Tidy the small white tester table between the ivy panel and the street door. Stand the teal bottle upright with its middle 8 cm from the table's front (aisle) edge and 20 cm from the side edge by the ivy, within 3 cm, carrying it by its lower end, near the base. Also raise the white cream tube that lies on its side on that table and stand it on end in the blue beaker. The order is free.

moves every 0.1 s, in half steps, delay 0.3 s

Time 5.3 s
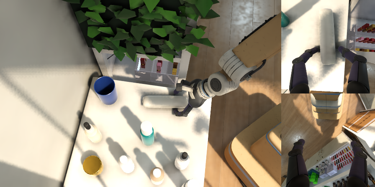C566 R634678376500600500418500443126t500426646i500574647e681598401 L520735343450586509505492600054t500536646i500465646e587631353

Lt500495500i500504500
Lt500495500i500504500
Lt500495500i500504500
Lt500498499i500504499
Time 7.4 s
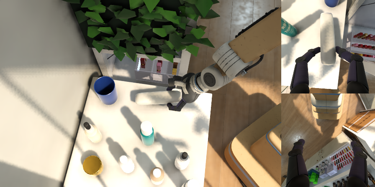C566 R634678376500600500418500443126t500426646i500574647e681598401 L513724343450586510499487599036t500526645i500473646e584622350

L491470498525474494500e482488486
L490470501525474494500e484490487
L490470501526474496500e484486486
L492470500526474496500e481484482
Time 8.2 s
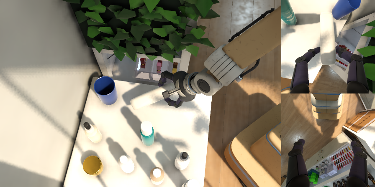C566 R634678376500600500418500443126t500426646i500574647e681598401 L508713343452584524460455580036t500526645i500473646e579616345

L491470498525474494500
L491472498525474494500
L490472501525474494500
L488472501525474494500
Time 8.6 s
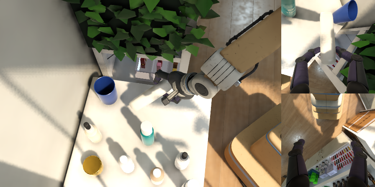C566 R634678376500600500418500443126t500426646i500574647e681599401 L506707344451582530444444561036t500526645i500473646e576612342

L482472501526476496500
L477472500526474496500
L473474501525474494500
L471474501525474494500
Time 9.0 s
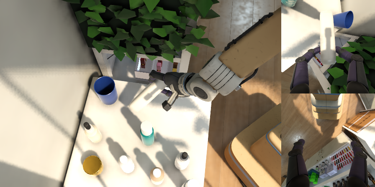C566 R634678376500600500418500443126t500426646i500574647e681598401 L503702344449578536431438537036t500526645i500473646e574608338

L469474500525474494500
L469476500525474494500e487508491
L469476502526474496500
L471476501526474496500
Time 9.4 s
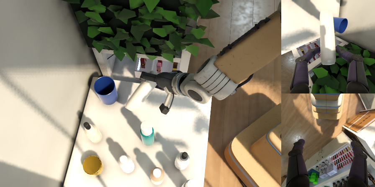C566 R634678376500600500418500443126t500426646i500574647e681598401 L496697344445574540423437511036t500526645i500473646e570605333

L471474501525474494500e489504490
L471474499525474494500e491510498
L471474501526474496500e491508496
L469474502526474496500e489502488
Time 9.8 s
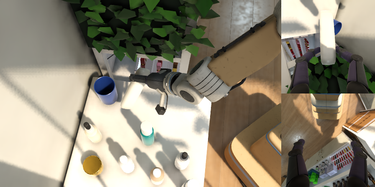C566 R634678376500600500418500443126t500426646i500574647e681599402 L489693345441568543421441484036t500526645i500473646e568605330

L469476502525474494500e492506494
L469476502525474494500e494510500
L471474501525474494500e494508500
L471474501525474494500e494508500
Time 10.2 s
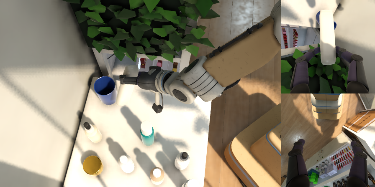C566 R634678376500600500418500443126t500426646i500574647e681599402 L482688345436563543424451458036t500526645i500473646e566606328

L469476502526472496500e497512503
L469478502526474496500e498516507
L470480505525474494500e496520509
L471486507525474494500e494524510
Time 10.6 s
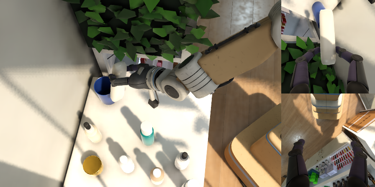C566 R634678376500600500418500443126t500426646i500574647e681598402 L474684346431559542432466436036t500526645i500473646e565606328

L469494510525474494500e492530508
L470500512523474494500e492534510
L474502511522478496500e492534508
L480502509518482497500e494532508
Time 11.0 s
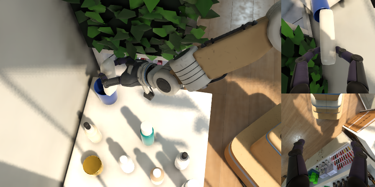C566 R634678376500600500418500443126t500426646i500574647e681598402 L467681347426555538445483418036t500526645i500473646e565610330

L491498504510490498500e495522503
L500496502504496499500
hold
hold
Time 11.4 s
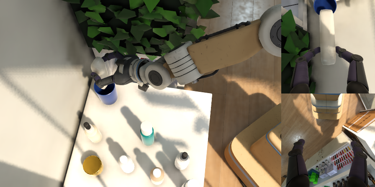C566 R634678376500600500418500443126t500426646i500574647e681598402 L460682349422552534459498409036t500526645i500473646e564616331

hold
hold
hold
L506496499
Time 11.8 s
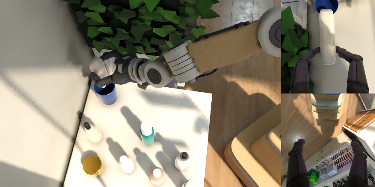C566 R634678376500600500418500443126t500426646i500574647e681599402 L460682350422552534460500408036t500526645i500473646e564616332

hold
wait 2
L502506500500500502500
L500518502501500504500e494532508
L502526501e495542514
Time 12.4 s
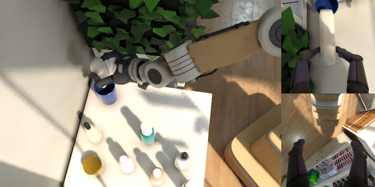C566 R634678376500600500418500443126t500426646i500574647e681599402 L460682350422552534460500408036t500526645i500473646e564616332

L502530501500500502500
L504542499
L503552497e493558506
L504558499e494564508
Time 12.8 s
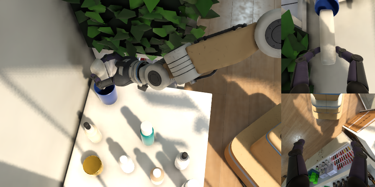C566 R634678376500600500418500443126t500426646i500574647e681598402 L459686350421551534460500408036t500526645i500473646e564621333

L504560501
L504552499
L505542497
L506528499
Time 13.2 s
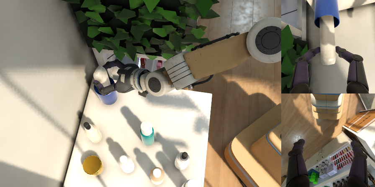C566 R634678376500600500418500443126t500426646i500574647e681599402 L459698350421551534460500408036t500526645i500473646e563631335

L504518501e500530498
L504506499
hold
L504496499
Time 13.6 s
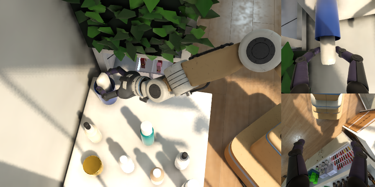C566 R634678376500600500418500443126t500426646i500574647e681598402 L459708350421551534460500408036t500526645i500473646e562638334

hold
Lt500489497i500518495
Lt500496499i500506499
Lt500501500i500499500
Lt500503500i500497500
Lt500505500i500496500
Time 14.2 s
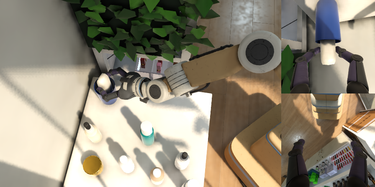C566 R634678376500600500418500443126t500426646i500574647e681599401 L459709350421551534460500408036t500526645i500473646e562641334

Lt500508500i500493500
Li500495500
hold
hold
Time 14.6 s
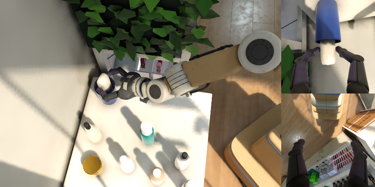C566 R634678376500600500418500443126t500426646i500574647e681599401 L459709350421551534460500408043t500529646i500470647e562641334

hold
hold
hold
hold
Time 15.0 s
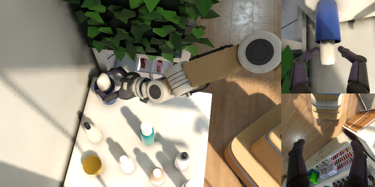C566 R634678376500600500418500443126t500426646i500574647e681599401 L459709350421551534460500408054t500535646i500465647e562641334

hold
hold
hold
L524490490t500504500i500496500
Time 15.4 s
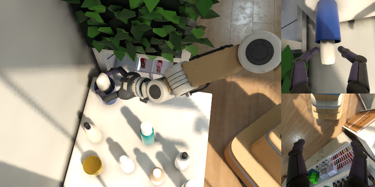C566 R634678376500600500418500443126t500426646i500574647e681599401 L459709350421551534460500408054t500535646i500465647e562641334

L550488479
L574488475501496498500
L590492473500490494500i500498500
L599502475499482488500e557472552
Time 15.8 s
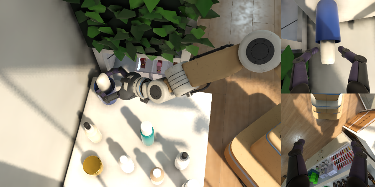C566 R634678376500600500418500443126t500426646i500574647e681599401 L461709349421551534460500408055t500536646i500465647e563639335

L599510477500476484500e567484551
L592514481499472482500
L580516482499470482500
L571520480499468480500
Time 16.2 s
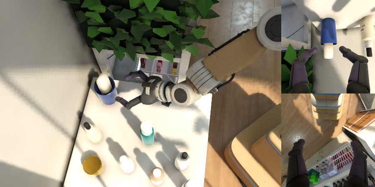C566 R634678376500600500418500443126t500426646i500574647e681598401 L479708344421554529467502406061t500539646i500461647e573632345

L561522478499470480500
L552520476499470480500
L547520474499470480500
L541522467499470480500
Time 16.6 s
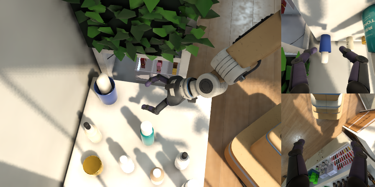C566 R634678376500600500418500443126t500426646i500574647e681598401 L496713339425565512488505401062t500539646i500461647e585627352

L533526459499470480500
L518528442499470482500
L506528428499472482500
L498524428498478486500
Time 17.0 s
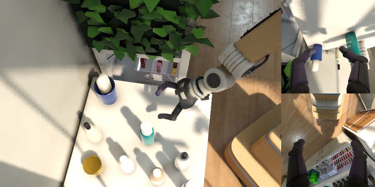C566 R634678376500600500418500443126t500426646i500574647e681598401 L506718333434575496511504401062t500539646i500461647e588624352

L490516438499484490500
L493506465
L499500488
L504496499
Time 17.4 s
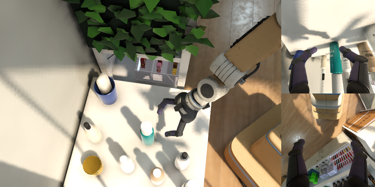C566 R634678376500600500418500443126t500426646i500574647e681598401 L508725319446583484531501405062t500539646i500461647e579625348

hold
L500498498
L482506492
L465514486
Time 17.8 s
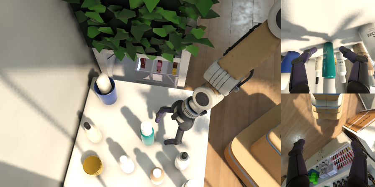C566 R634678376500600500418500443126t500426646i500574647e681598402 L507727314449584482534500406062t500539646i500461647e576626346

L461516483
L465512484498500500500
L472510487
L477506489
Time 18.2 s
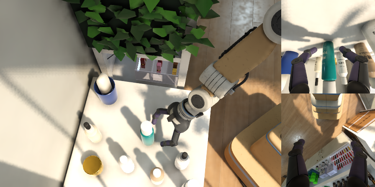C566 R634678376500600500418500443126t500426646i500574647e681598401 L502729313449584482534500406062t500539646i500461647e573628344

L488502495
hold
hold
hold
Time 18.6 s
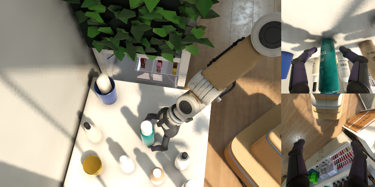C566 R634678376500600500418500443126t500426646i500574647e681598402 L495732310449584481534499406062t500539646i500461647e568632340

Lt500495500i500505500
hold
Lt500495500i500505500
Lt500496500i500505500
Lt500496500i500505500
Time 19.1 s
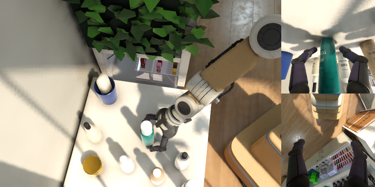C566 R634678376500600500418500443126t500426646i500574647e681598402 L495732310449584481534500406060t500538646i500462647e567633340

Lt500496500i500505500
Lt500496500i500505500
Lt500496500i500505500
Lt500496500i500505500
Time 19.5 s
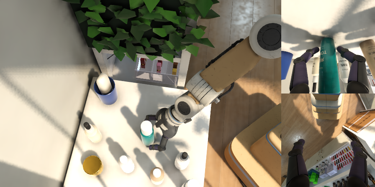C566 R634678376500600500418500443126t500426646i500574647e681598401 L495732310449584481534500406047t500532646i500468647e567633340

Lt500500501i500501500
Lt500491498i500515496
Lt500481493i500529489
Lt500474489i500537482
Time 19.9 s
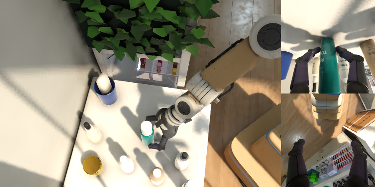C566 R634678376500600500418500443126t500426646i500574647e681598402 L495732310449584481534500406039t500528646i500473647e567633340

Lt500475490i500536483
L502488500t500474490i500537483
L502476500
L504472499
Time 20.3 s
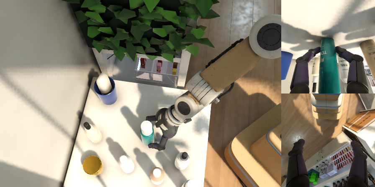C566 R634678376500600500418500443126t500426646i500574647e681598402 L495732310449584481534500406035t500526645i500475646e567633340

L504482499
L502490500
L502494500
hold
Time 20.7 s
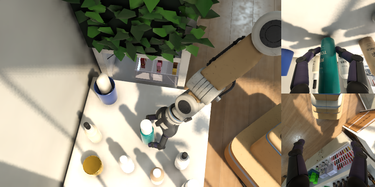C566 R634678376500600500418500443126t500426646i500574647e681598402 L495729310449584481534500406035t500526645i500475646e568630340

L515492502500500502500
L538490511
L559488520499500502500
L568488524497500505500e546486534
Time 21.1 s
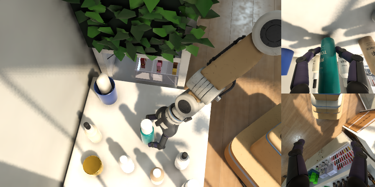C566 R634678376500600500418500443126t500426646i500574647e681598402 L495729310449584481534500406035t500526645i500475646e568630340

L572490515e545488530
L571494494
L570498476500502500500
L565500465
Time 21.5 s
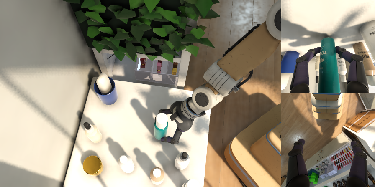C566 R634678377500600500418500443126t500426646i500574647e681599402 L507727314446582481533500406035t500526645i500475646e576627346

L555506465
L540514477
L525518485
L511516493
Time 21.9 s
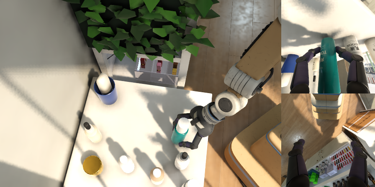C566 R634678376500600500418500443126t500426646i500574647e681599401 L521727309446582481533500405035t500526645i500475646e583626350

L504510499
hold
hold
hold
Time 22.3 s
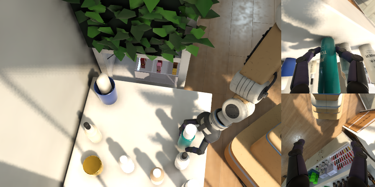C566 R634678376500600500418500443126t500426646i500574647e681599401 L525732306446582481533500405035t500526645i500475646e584631351

L502498500t500487496i500520494
Lt500499500i500501500
Lt500502500i500498500
Lt500504500i500496500
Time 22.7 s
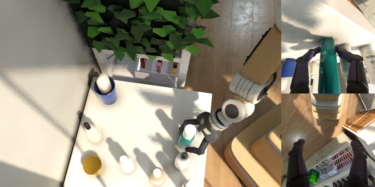C566 R634678376500600500418500443126t500426646i500574647e681599401 L525732306446582481533500405035t500526645i500475646e584631351

Lt500508500i500492500
Lt500508500
Lt500504500
Li500498500
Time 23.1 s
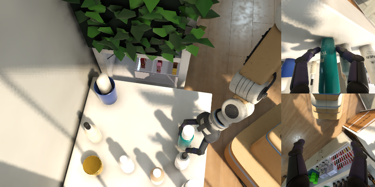C566 R634678376500600500418500443126t500426646i500574647e681599401 L525732306446582481533500405043t500530646i500471647e583632351

L513492503501500498500
L532488511502500491500
L550478516506500484500
L561464522508500475500
